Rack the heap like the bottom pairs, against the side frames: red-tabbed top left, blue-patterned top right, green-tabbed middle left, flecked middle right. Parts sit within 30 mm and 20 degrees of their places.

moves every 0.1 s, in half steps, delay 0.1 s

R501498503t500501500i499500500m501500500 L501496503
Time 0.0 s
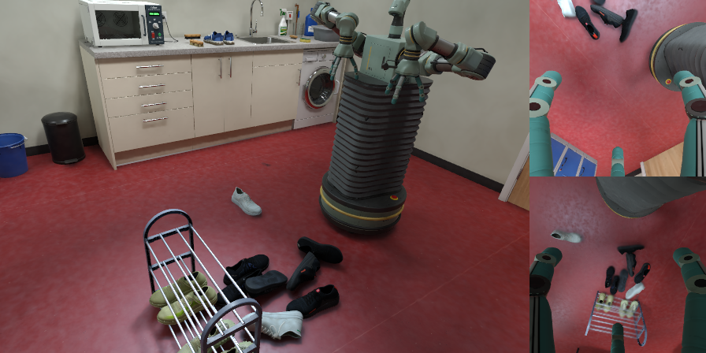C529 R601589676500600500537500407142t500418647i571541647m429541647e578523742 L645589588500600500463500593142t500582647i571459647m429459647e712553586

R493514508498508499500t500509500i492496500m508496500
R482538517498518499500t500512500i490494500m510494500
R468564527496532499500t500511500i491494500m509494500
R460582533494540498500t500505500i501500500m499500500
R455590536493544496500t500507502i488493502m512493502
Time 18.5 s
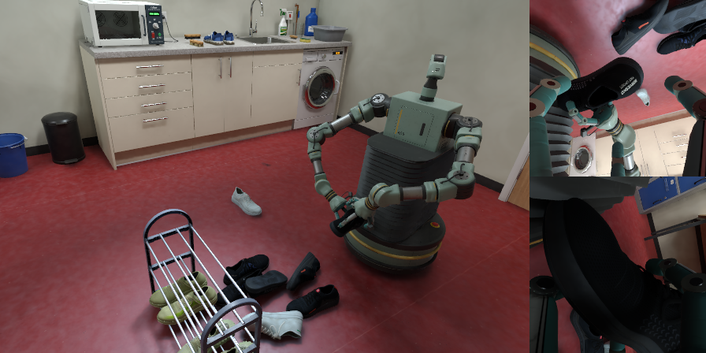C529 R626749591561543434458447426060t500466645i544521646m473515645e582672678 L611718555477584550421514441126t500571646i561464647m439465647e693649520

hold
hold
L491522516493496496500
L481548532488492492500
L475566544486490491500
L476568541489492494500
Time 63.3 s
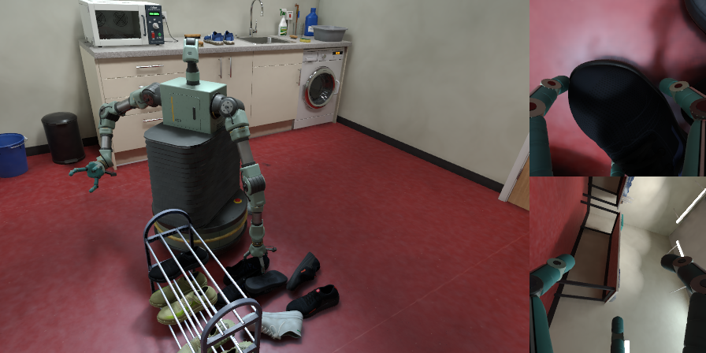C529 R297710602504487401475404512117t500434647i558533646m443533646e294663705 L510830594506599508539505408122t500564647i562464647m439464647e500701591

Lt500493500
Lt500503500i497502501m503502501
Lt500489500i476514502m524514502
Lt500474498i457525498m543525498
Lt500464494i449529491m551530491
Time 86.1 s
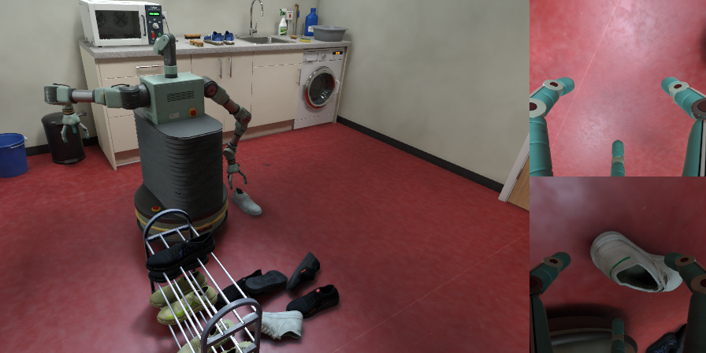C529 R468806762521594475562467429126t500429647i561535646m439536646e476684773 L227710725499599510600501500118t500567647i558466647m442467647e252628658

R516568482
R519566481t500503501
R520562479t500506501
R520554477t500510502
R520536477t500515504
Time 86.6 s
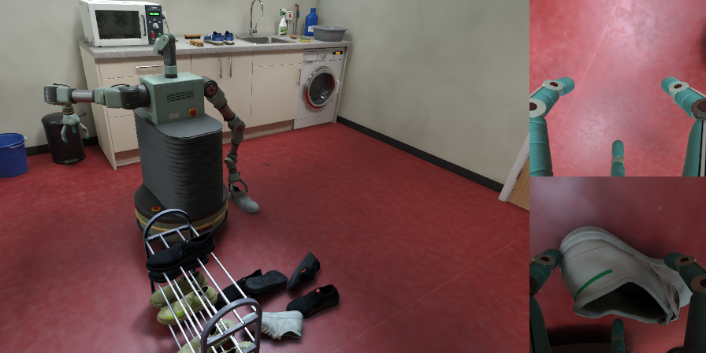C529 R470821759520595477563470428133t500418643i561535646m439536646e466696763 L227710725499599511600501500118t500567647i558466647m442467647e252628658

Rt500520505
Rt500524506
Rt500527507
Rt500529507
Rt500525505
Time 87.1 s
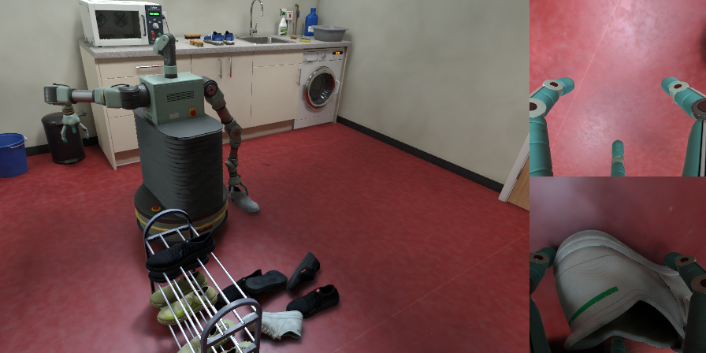C529 R471826758519596479564472428130t500422644i561535646m439536646e463700759 L227710725499599511600501500118t500567647i558466647m442467647e252628658

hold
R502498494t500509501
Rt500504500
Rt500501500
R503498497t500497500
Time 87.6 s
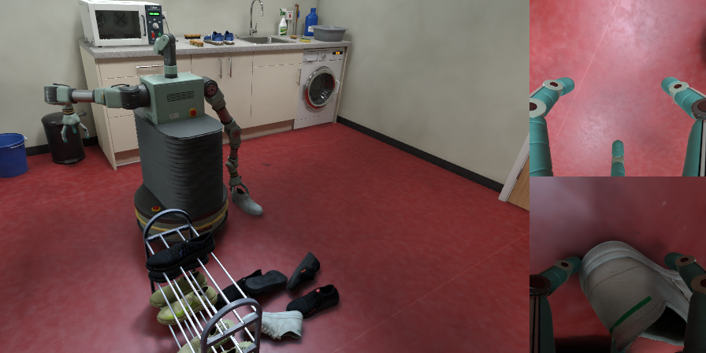C529 R472826757521595477563469429117t500442649i561535646m439536646e462701758 L227710725499599510600501500118t500567647i558466647m442467647e252628658

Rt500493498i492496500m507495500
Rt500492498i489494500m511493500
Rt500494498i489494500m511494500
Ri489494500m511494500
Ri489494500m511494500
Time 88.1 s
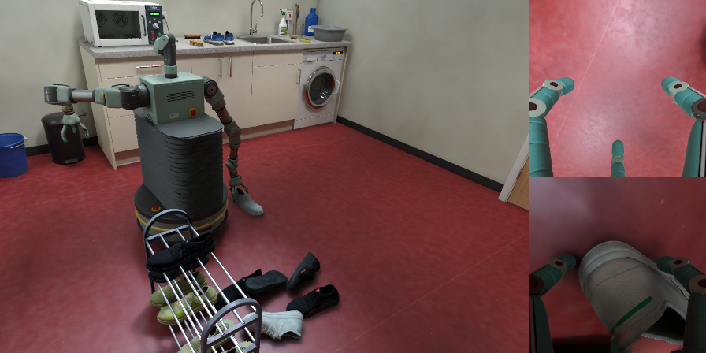C529 R472826756522595476562468429108t500434647i552530646m448530646e461702758 L227710725499599510600501500118t500567647i558466647m442467647e252628658

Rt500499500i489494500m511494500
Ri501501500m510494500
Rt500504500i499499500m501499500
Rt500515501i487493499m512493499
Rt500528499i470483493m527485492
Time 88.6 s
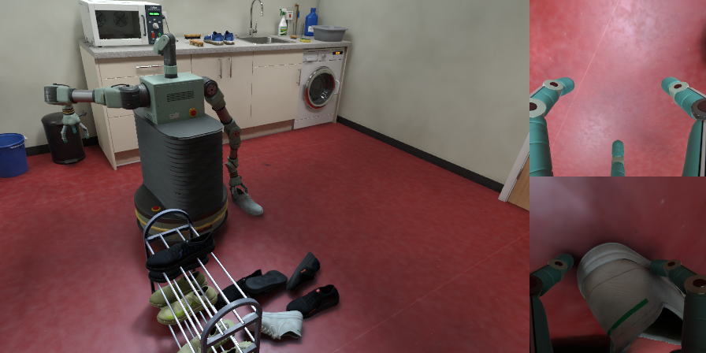C529 R472826757522595476562467429096t500433646i546526647m459524647e461702758 L227710725499599510600501500118t500567647i558466647m442467647e252628658

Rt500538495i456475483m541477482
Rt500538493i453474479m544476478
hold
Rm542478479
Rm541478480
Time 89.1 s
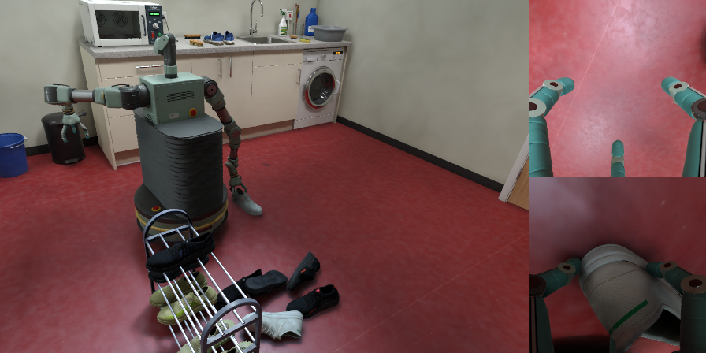C529 R472826757521595476563468429081t500443646i541524646m463520646e461702758 L227710725499599510600501500118t500567647i558466647m442467647e252628658

hold
hold
R500476500i458475480m539479481
R500452500
R501422503
R500402500
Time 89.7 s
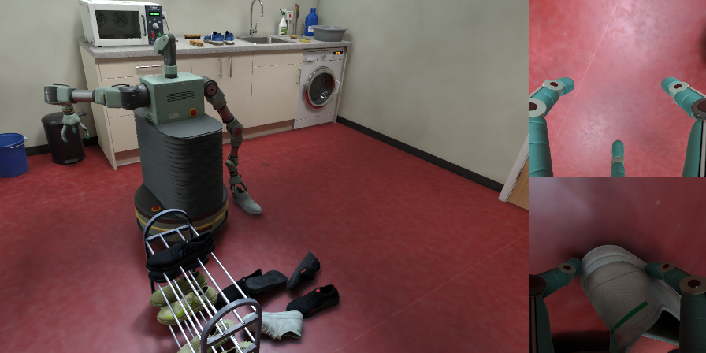C529 R472822757522595477563468429079t500444646i539523646m465519646e465699761 L227710725499599510600501500118t500567647i558466647m442467647e252628658

R501390503
R503386505
R510388516496500499500i459474480m539481481
R517392531496498499500
R530402556494494498500
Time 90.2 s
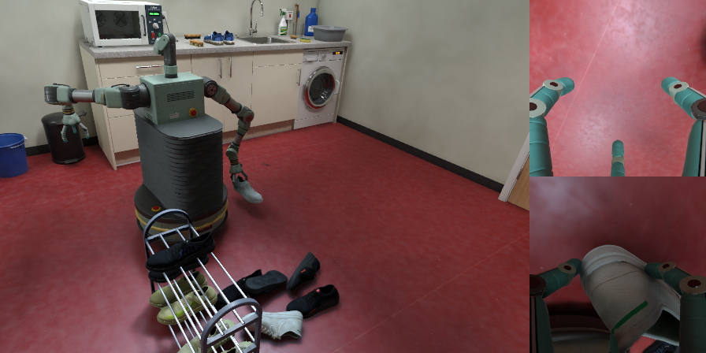C529 R473800759522595477563468429078t500444646i540523646m465519646e481679772 L227710725499599510600501500118t500567647i558466647m442467647e252628658

R543414575495492496500
R552426591495490496500
R557434596495490496500
R559438602495490496500
R559440602495490496500
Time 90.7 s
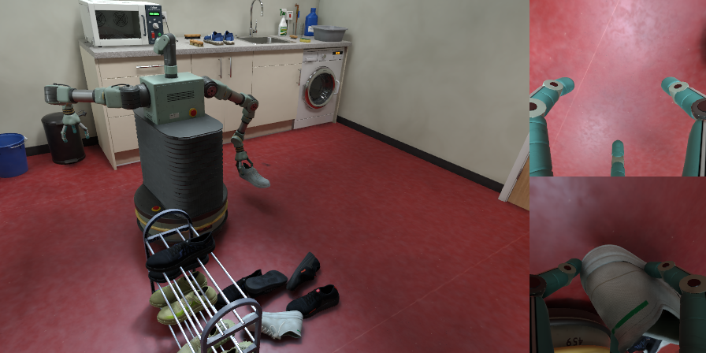C529 R483783776525594476566465434078t500444646i540522646m465520646e487662780 L227710725499599510600501500118t500567647i558466647m442467647e252628658

R559442602496490494500
R557444595496490494500
R550450586496490494500
R540456570497492497500
R525470546
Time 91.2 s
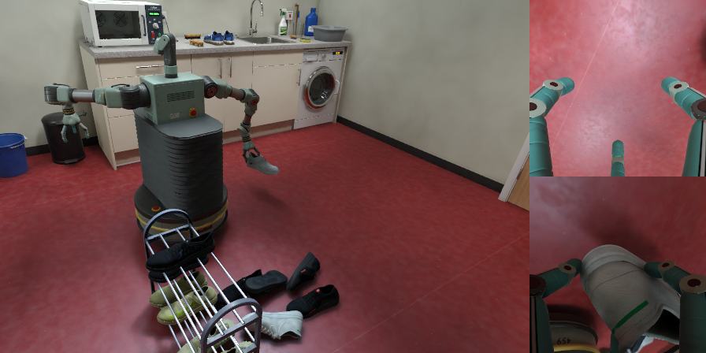C529 R495772796529592475570461440078t500444646i540522646m466520646e488654784 L227710725499599510600501500118t500567647i558466647m442467647e252628658

R513482523
R504494506499498497500m537479481
R502496501
hold
hold
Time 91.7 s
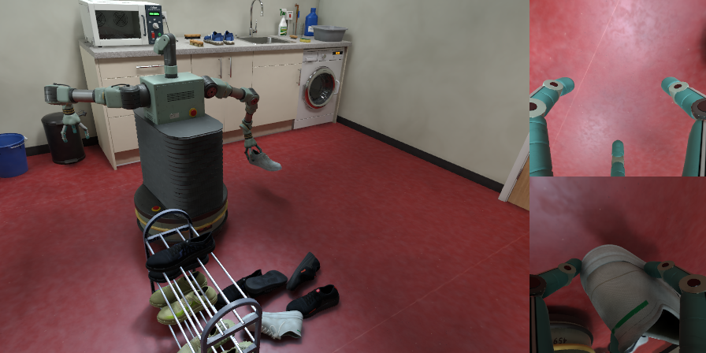C529 R498770800530592475571461441078t500444646i540521646m465519646e488653785 L227710725499599510600501500118t500567647i558466647m442467647e252628658

B500500499
B500498495
B500496489
B500494482
B500492476
R501496498 B500490470
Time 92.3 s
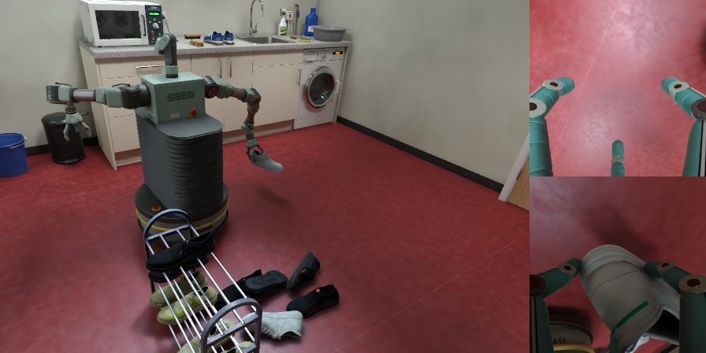C529 R502770798529592474569461439078t500444646i540521646m465519646e492653783 L229710731500599511600501498118t500567647i558466647m442467647e253628663

B500488465
B500487459
B500485454
B499483448
B499481443
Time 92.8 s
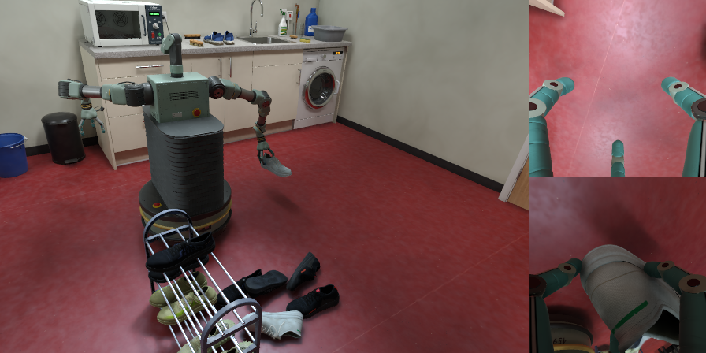C529 R522770786526592470560461431078t500444646i540521646m465519646e510653772 L243710756501599510599501484118t500567647i558466647m442467647e257628685

B499480438
B500478435
B499477431
B499476427
B499475423
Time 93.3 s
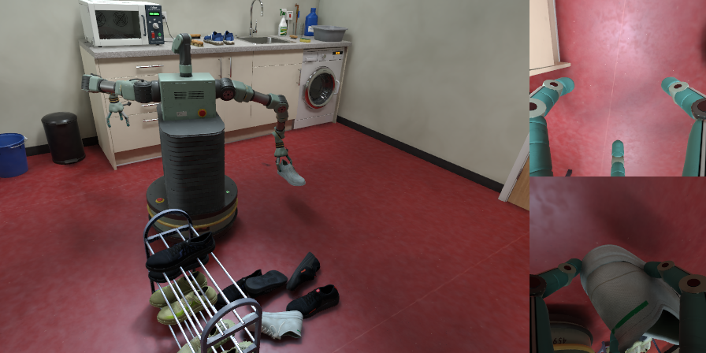C529 R552770760518592465543461419078t500444646i540521646m465519646e537653749 L273710794503599510593501462118t500567647i558466647m442467647e270628722

B499474420
B498473417
B498472415
B499471414
B499471412
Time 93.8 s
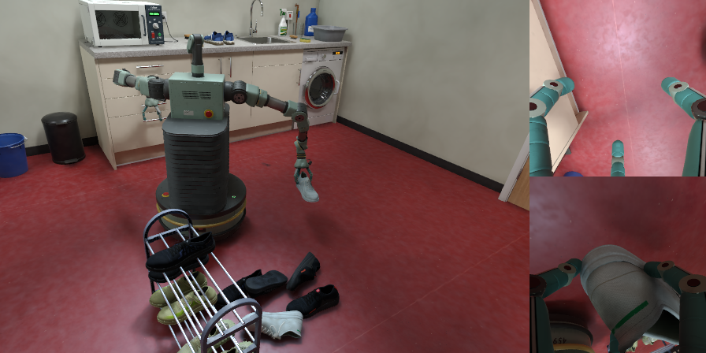C529 R580770718507592462518461410078t500444646i540521646m465519646e562653712 L322710831506599508578501437118t500567647i558466647m442467647e299627762

B498471411
B498471410
B498471411
B498471411
B498471412
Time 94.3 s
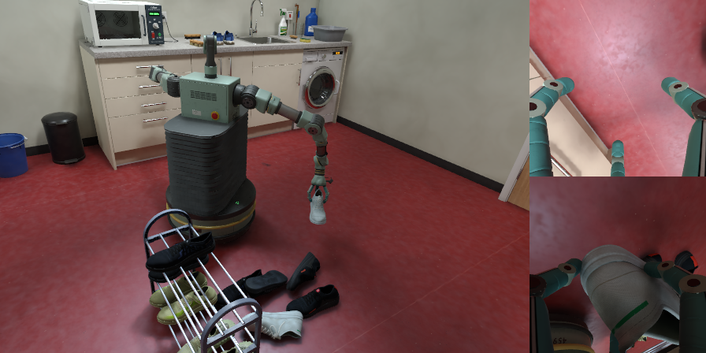C529 R595770664495592461488461409078t500444646i540521646m465519646e576653664 L387710853508599506554501416118t500567647i558466647m442467647e343627795

B499471413
Rt500535493m538481481 B499472414
B499472416
B498473419
B498474422
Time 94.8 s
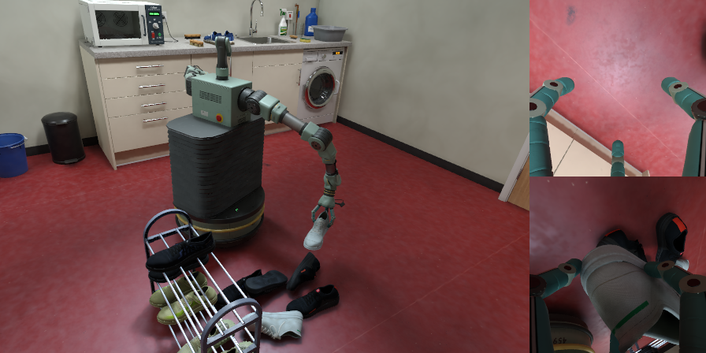C529 R593770610483592465460461417078t500445646i540522646m465519646e575653615 L454710854510599503525501403118t500567647i558466647m442467647e395627813

B499476425
B499477428
B499478432
B499479436
B500480441
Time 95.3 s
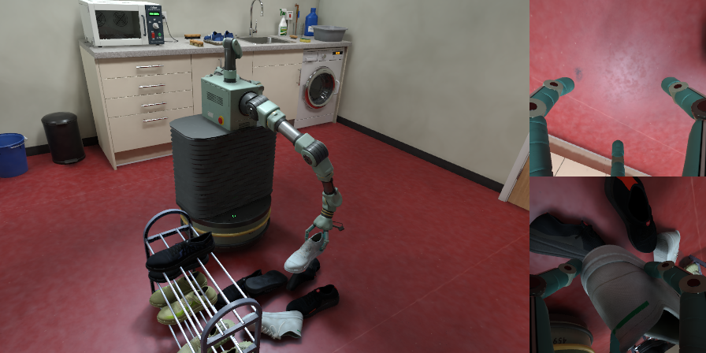C529 R575770562473592471438461432078t500445646i540522646m465519646e558653569 L513710836510599500496501400118t500567647i558466647m442467647e448628813

B500482446
B500484451
B500486456
B500487462
B500489468
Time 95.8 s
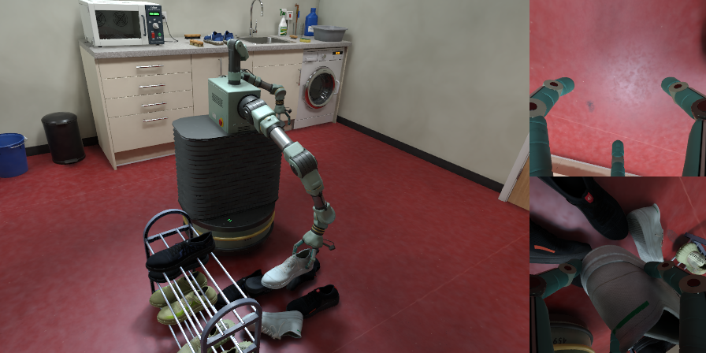C529 R560770537469592476427461443078t500445646i540522646m465519646e546653550 L544710818510599499479501402118t500567647i558466647m442467647e473628808

B500491474
B500493479
B500495485
B500498492
hold
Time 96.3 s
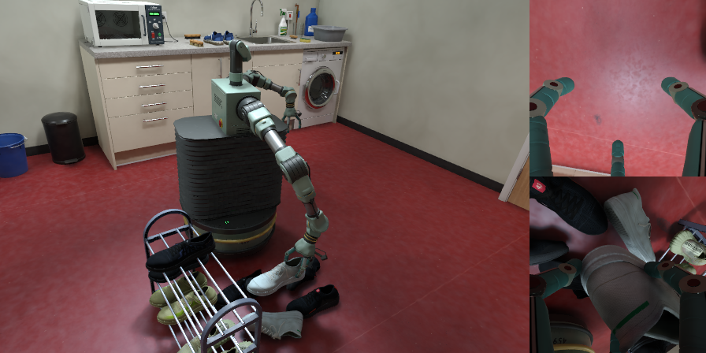C529 R549770525467592479423461450077t500445646i540522646m465519646e537653539 L560710806510599498470501405118t500567647i558466647m442467647e488628802

hold
hold
hold
R473496487497498501500
R444494471497496501500
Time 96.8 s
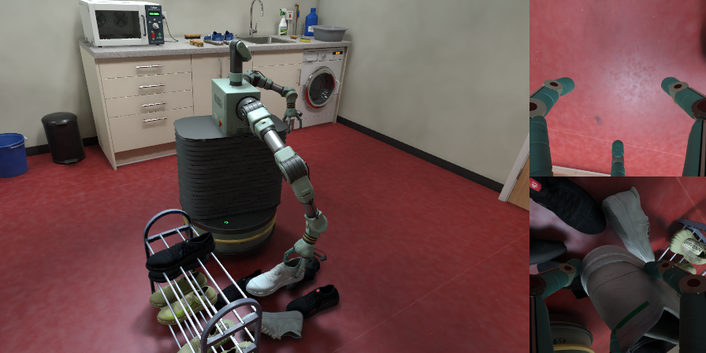C529 R549770525467592479422461450077t500445646i540522646m465519646e537653539 L560710806510599498470501405118t500567647i558466647m442467647e488628802

R416494454497494501500
R408494447i458476479m537480482
R402494439
R399494435
R398496433
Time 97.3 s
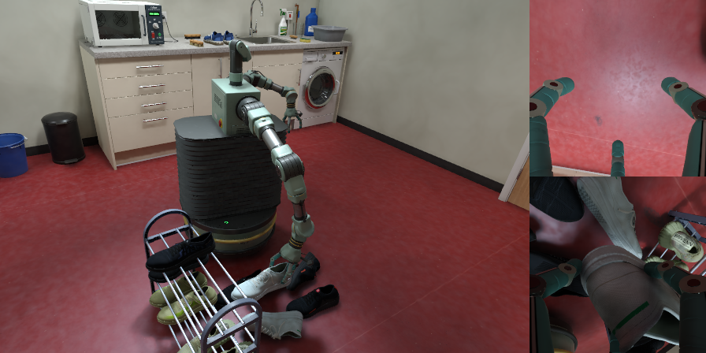C529 R531770515468592478424461448077t500445646i540522646m465519646e532649535 L560710806510599498470501405118t500567647i558466647m442467647e488628802

R400496433
R402496434
R404496435
R405498435
R407498436
